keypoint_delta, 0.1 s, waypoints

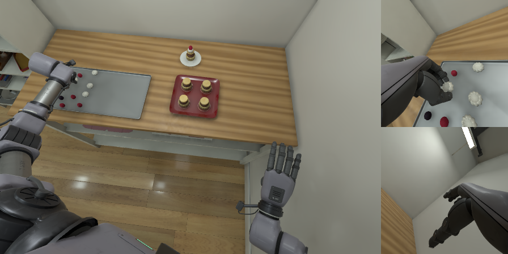R 272 521 91, 44 43 79, -7 -86 51, 96, tips 15 -12 123, 26 105 124, 5 106 125, -16 106 122, -40 102 103. L -598 662 522, 0 100 0, 61 1 -79, 24, tips 15 -26 125, 22 -65 126, 5 -64 125, -11 -41 61, -27 -38 56. Base. Camera 1524, 0 93 36, 100 0 0

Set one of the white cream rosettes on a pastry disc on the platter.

R500500500500501499502501500i500500500m500500500r500500500 L543473491491500509514500491t501493498i500504499m500502499r500500499l500499499 B500500499
